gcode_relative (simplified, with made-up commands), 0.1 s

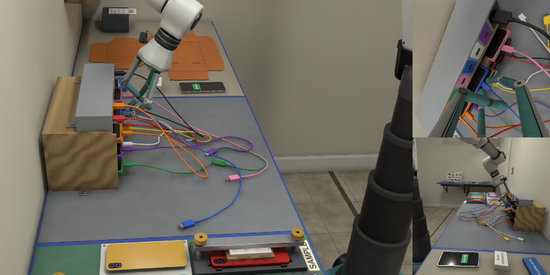R 655 -353 982, 47 -19 -86, -79 36 -50, 47, tips 0 53 154, 16 9 199, -16 9 199. Base. Camera 1068 762 1596, -44 -74 -50, -87 48 5

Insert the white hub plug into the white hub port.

G91 G1 X-2.6 Y0.5 Z1.6 A0.0 B0.0 C0.0 S46.7
